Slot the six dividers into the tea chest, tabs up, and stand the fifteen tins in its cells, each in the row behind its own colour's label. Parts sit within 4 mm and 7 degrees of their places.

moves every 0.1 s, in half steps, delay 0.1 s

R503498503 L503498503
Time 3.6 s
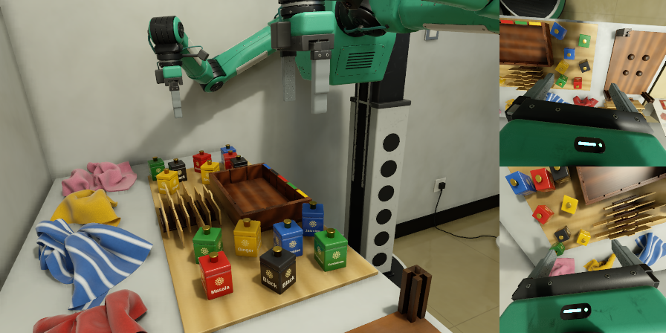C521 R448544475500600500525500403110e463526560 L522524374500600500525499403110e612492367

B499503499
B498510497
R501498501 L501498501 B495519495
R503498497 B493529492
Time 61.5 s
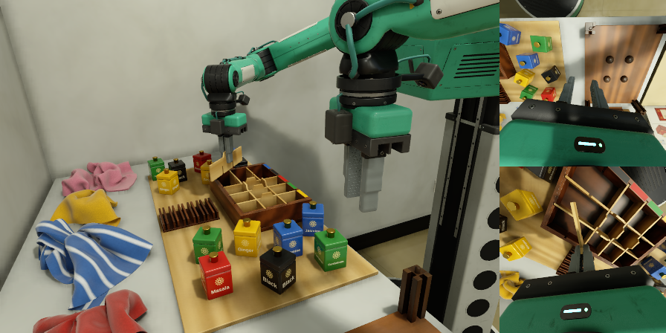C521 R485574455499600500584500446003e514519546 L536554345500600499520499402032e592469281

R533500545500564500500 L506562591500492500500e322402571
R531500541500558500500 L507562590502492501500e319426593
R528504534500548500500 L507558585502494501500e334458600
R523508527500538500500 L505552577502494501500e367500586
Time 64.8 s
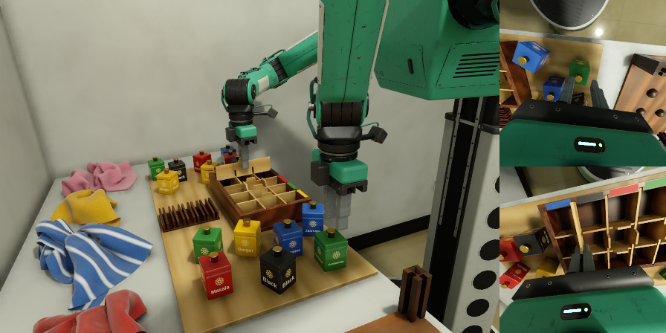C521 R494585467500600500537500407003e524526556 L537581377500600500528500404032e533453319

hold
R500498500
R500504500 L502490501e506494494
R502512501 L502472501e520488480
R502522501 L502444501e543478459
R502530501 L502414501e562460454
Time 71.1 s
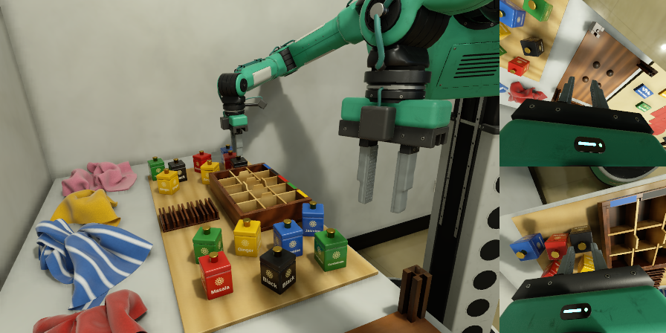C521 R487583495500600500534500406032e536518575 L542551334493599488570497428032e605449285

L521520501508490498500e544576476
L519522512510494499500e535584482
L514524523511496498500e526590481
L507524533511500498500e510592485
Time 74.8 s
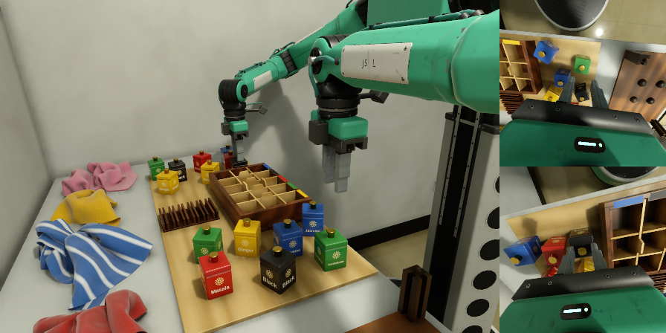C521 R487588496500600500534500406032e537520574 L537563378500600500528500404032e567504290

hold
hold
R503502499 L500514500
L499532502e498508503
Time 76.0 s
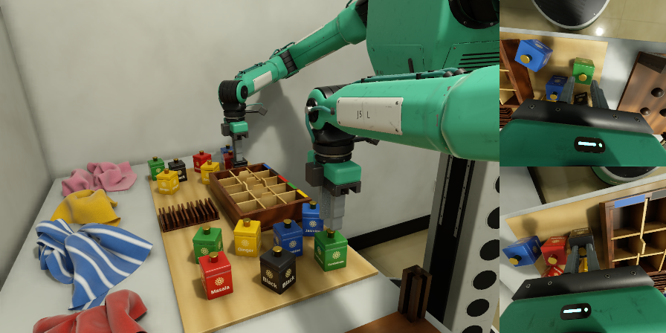C521 R487589496500600500534500406015e537520574 L535583378500600500528500404032e567512293

R503470499 L502504501
R500442500
R501414498e488466507
R508404491e483462504
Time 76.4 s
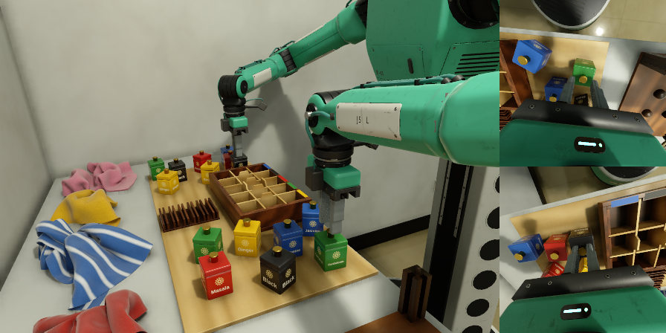C521 R487581496500600500534500406015e536516575 L535584378500600500528500404032e567513293

R521414471
R537440450500498500500
R549468427
R558486413500496500500
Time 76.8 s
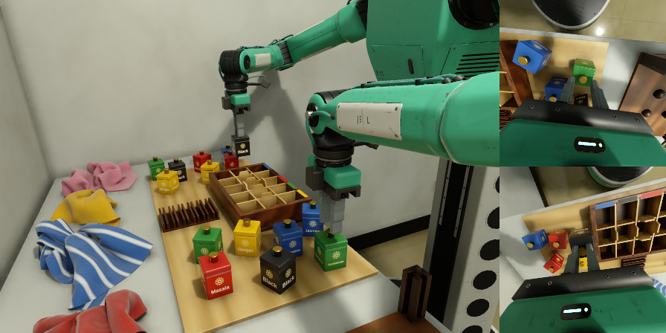C521 R493565488499600500535500406015e531513572 L535584378500600500528500404032e567513293

R559496414
R554498423500496500500
R544502438
R535504453498498499500
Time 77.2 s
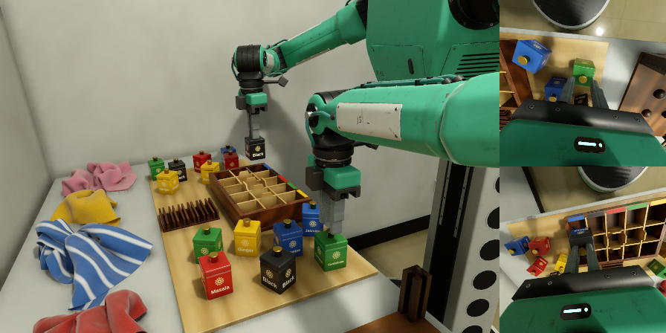C521 R504565471499600500537500407015e523519561 L535584378500600500528500404032e567513293

R523508472
R514508485
R507506493
R504502498
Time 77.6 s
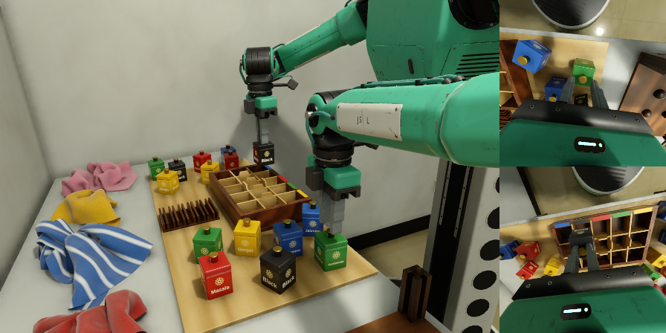C521 R508566465500600500538500407015e522521557 L535584378500600500528500404032e567513293

R502500501
R501500503
hold
hold
hold
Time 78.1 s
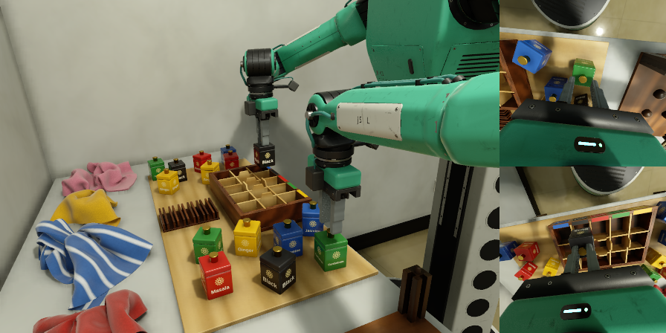C521 R508567465500600499538500407015e522521557 L535584378500600500528500404032e567513293

hold
Re513532491
Re523556486
Re528566482 L502500501
Re527562479
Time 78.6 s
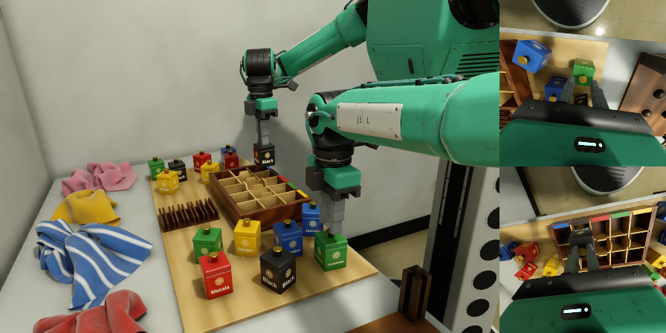C521 R508567465500600499538499407015e526530555 L535584378500600500528500404032e567513293

Re528562475
Re526554474
hold
R502500501502500501500
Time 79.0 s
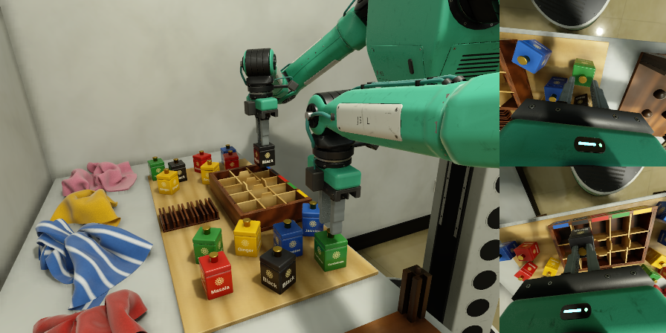C521 R508567465500600499537499407015e531541551 L535584378500600500528500404032e567513293

hold
hold
hold
L502508501
L502518501
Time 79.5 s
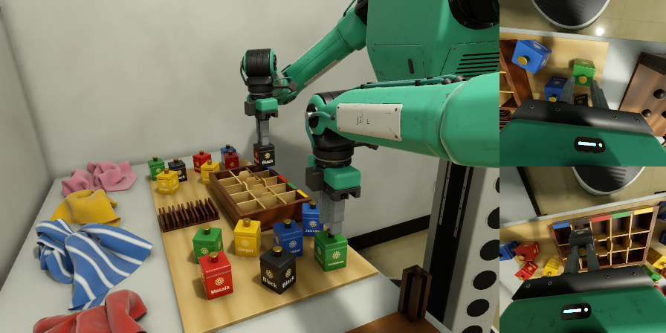C521 R508567465500600500538500407015e531541551 L535585378500600500528500404032e567513293

L502522501
L502520501
L502516501
L502510501
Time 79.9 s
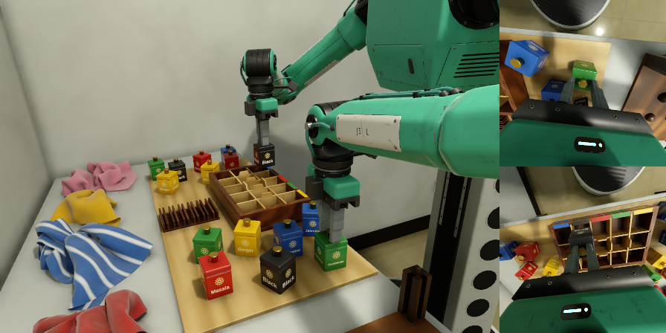C521 R508567465500600500538500407015e531541551 L535589378500600500528500404032e567515293

L502506501
R502498501
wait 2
R500508500 L502502501e497494498
R500520500500502500500e501496506 L502500501
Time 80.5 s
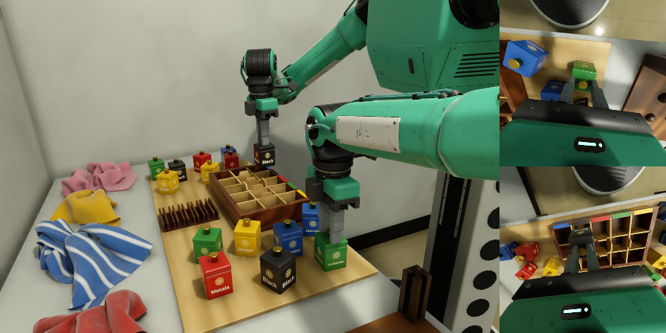C521 R508567465500600500538500407015e531541551 L535589378500600499528499404032e567515294

R499532502e499488513
R499540502e496484517 L502500501502500501468
R501546503e504494512
R502546501e510506506
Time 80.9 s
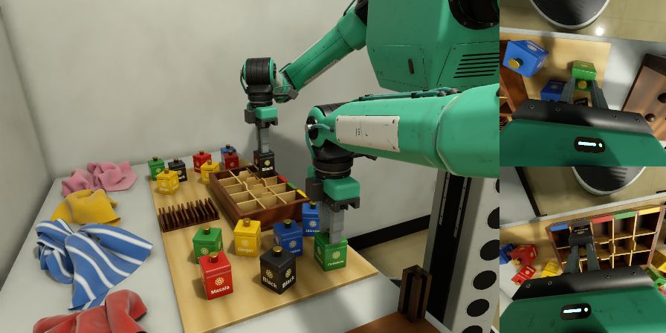C521 R508574465500600500537500407015e531539553 L535589378500600500528500404021e567514293

R503544499
R502542501
R502530501 L503500499
R502520501500502500517 L503494499
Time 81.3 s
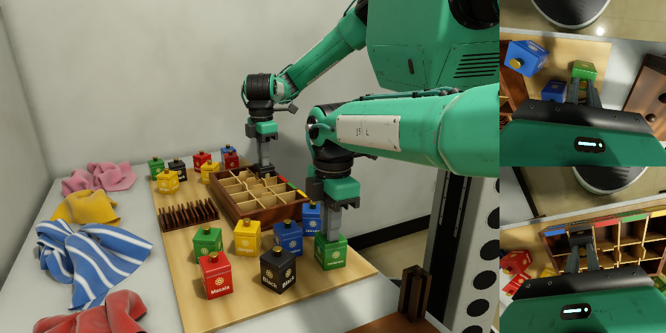C521 R508585465500600500537500407015e534541554 L535589378499600500528500404015e567514293

L503470499
R503502499 L502442501
L500416504
L498406511
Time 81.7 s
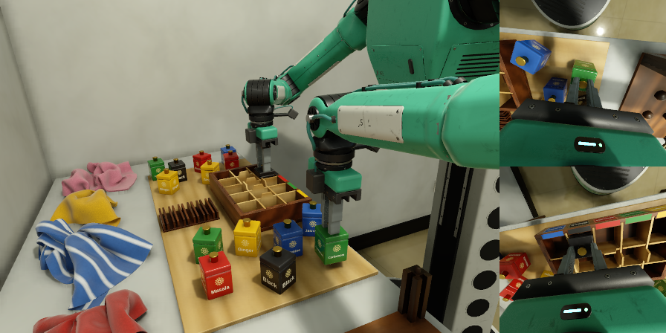C521 R508586465500600500536500407032e534542554 L536581378499600500528500404015e567510292

L491418532
R503496502 L484442559498498499500e424498541
R502480504 L475470584498496499500e400516567
R497464508 L470488602500496500500e396530585
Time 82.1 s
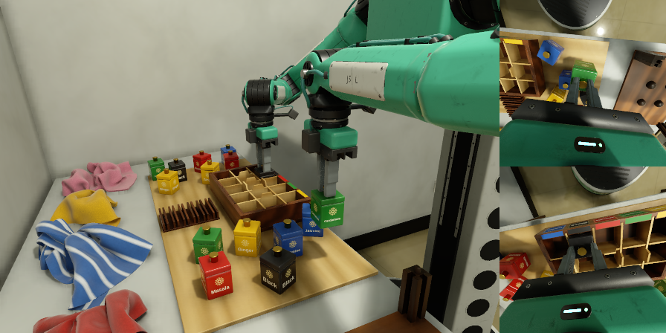C521 R508586465500600500536500407032e534542554 L534567384500600500529500404015e559508296

R487470527 L471496609500496500500e400534597
R478484550 L469496608500496500500e409528601
R468496577 L469498608500496500500e418522602
R457498594 L469498608502496501500
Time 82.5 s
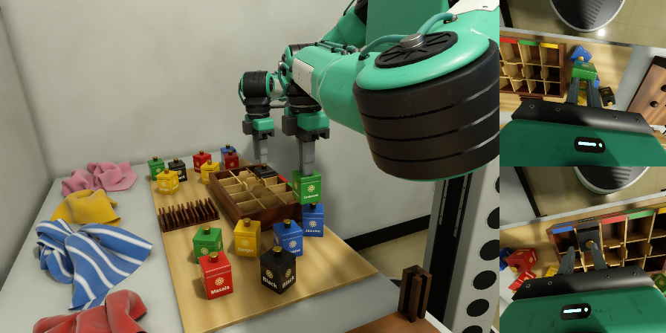C521 R505581470500600500536500407032e534538558 L526565406500600499532499405015e538515315

R452498602 L471498605501496503500
R452498602 L474498597501496503500
R453498600 L477500580502496501500
R453498600 L482502562502496501500
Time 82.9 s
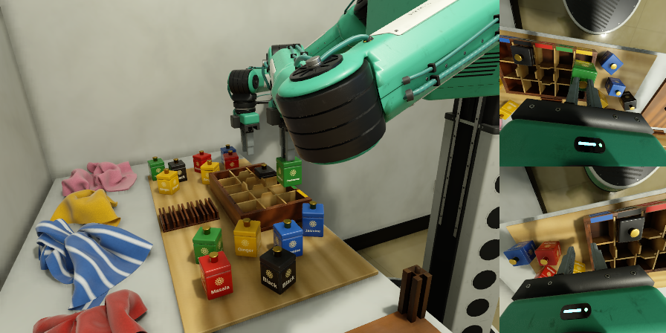C521 R495581491500600500536500407032e541530572 L520565429500600499535499406015e524518337

R454498599 L488506542
R455498597 L493508526
R457498589 L498508511
R462498578 L501504503500500500500
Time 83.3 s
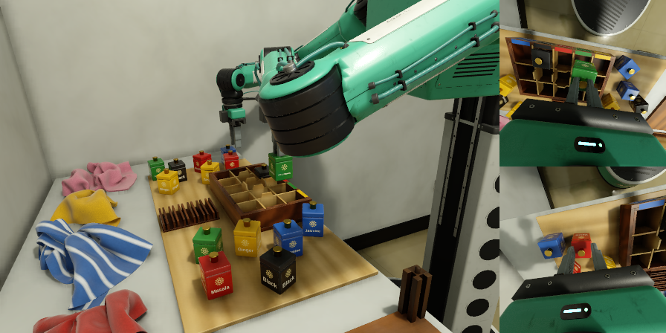C521 R483581515500600500536500407032e549521582 L516567439500600500536500407015e520520347

R471500560
R479504544e502486508 L504500498
R487506527
R495506516
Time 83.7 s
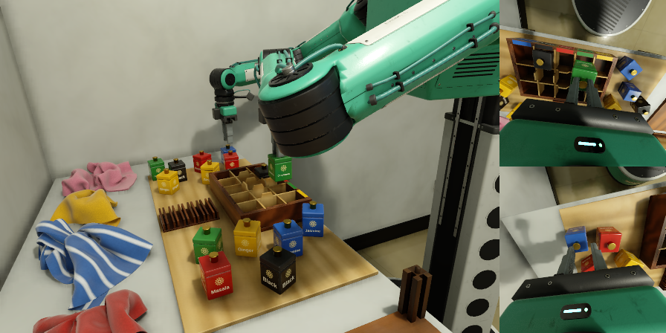C521 R477582526500600500536500407032e550519584 L516568440500600500536500407015e520521348

R500504504
R500502500
L501498498
hold
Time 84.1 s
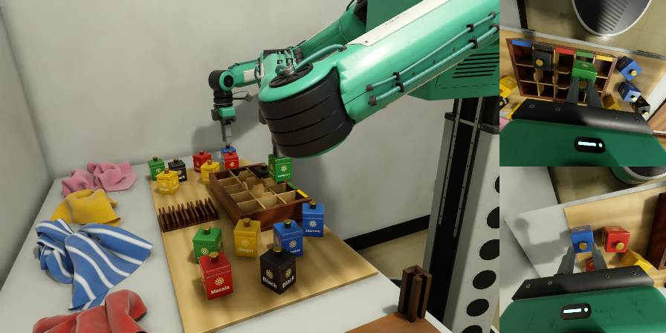C521 R476583528500600500536500407032e550519585 L516568440500600500536500407015e520521348

R504498498
hold
R503498499
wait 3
L502498497
L503498495
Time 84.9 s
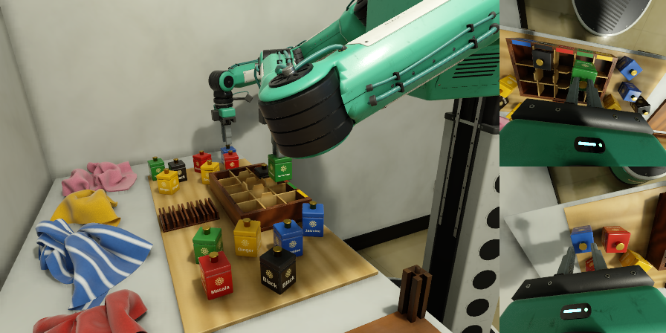C521 R476583528500600500536500407032e551519585 L516568440500600500536500407015e520521348

hold
hold
hold
Re500512493
Re505528489
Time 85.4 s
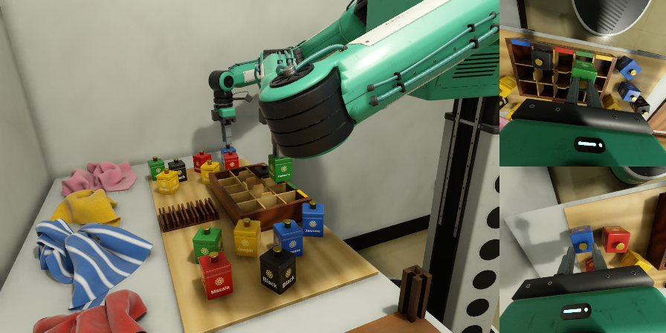C521 R476583528500600500536500407032e551519585 L516568439500600500536500407015e521521347

Re507538485
Re509544482
R501498498e510546480
Re505532484
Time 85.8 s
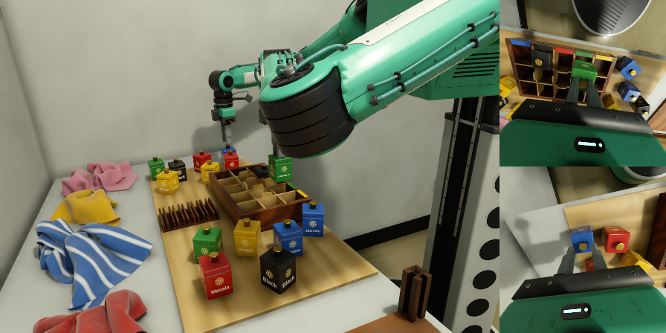C521 R476583528500600500536500407032e553528582 L516568439500600500536500407015e521521347

hold
hold
L503500499
R503506499 L503508499500496500500
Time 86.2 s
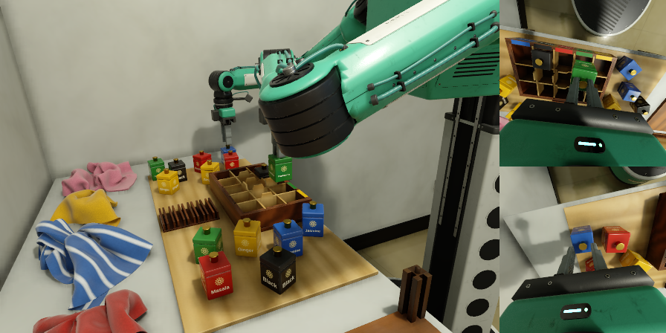C521 R476584528500600500536500407032e554529581 L516568439500600500536500407015e521521347

R504516498 L504518500500494500500
R504522498 L504530500500494500500
R503518499 L503540499e506514502
R503512499 L501544498e507514500
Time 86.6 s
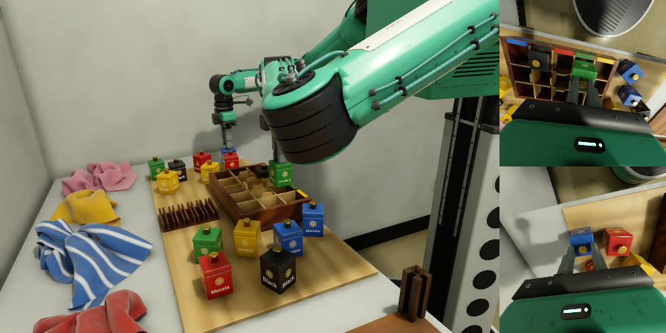C521 R476588528500600500536500407032e554530580 L517574440500600499540499408015e522524348

R501506498500502500468 L501544498e508518498
R502502497 L503544499e509520501
L501540498
R503500499 L503528499
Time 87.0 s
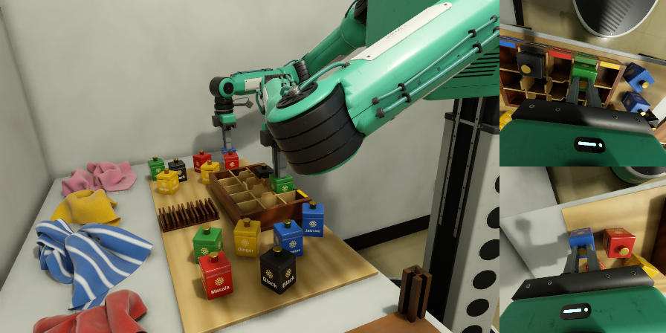C521 R476589528500600500535500406015e554531580 L517584440500600499540499408015e524528348

L501518498500500500517
L501508498
R503494499
R503470499 L503500499
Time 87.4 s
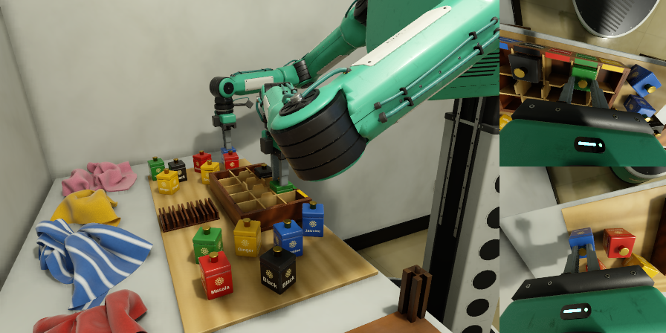C521 R476589528500600500535500406015e554531580 L516586440500600499540499408032e524529348

R501440498
R503412495 L504496498
R508402488 L504492498
R518414469500498500500 L502478497
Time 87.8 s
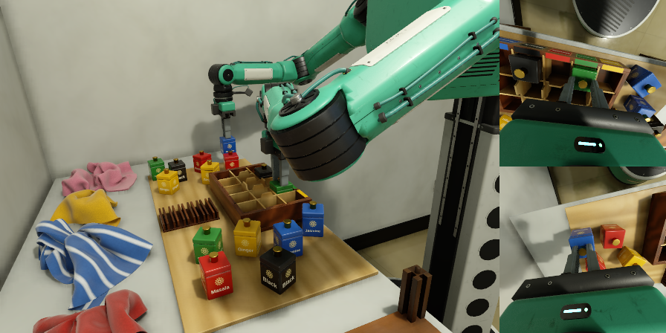C521 R477573527500600500535500406015e553526582 L517586440500600499540499408032e524529348

R528438445 L505466492502502501500
R542468420 L512472474502512501500
R550486404e473522471 L522486455500522500500
R554496397500498500500e468510472 L531496437500530500500
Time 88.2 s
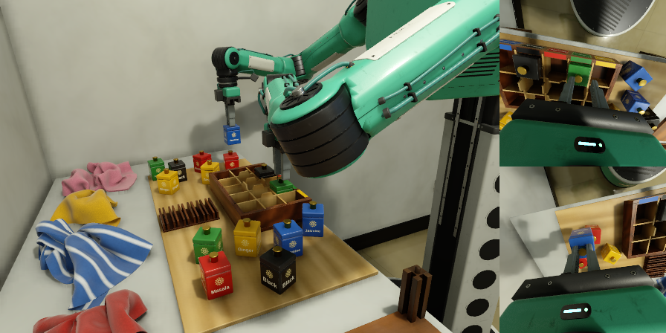C521 R483565515500600500536500407015e550527580 L518581436500600500534500406032e524527345

R554496397e463506469 L536498426500536500500
R554498401e458502466 L538500422500538500500
R551498405e452496464 L537500424500538500500
R545498415498498499500e453494465 L534498429500536500500
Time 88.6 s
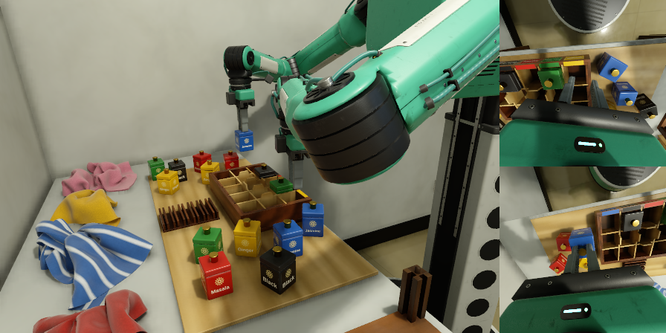C521 R496565492499600500537500407015e540528572 L526581419499600500505500400032e531521327

R537500427e463504462 L530500438500532500500
R531502444e470502469 L526504452498524499500
R523506460e475492479 L520508465498518499500
R512506477e483492489 L511508479500510500500
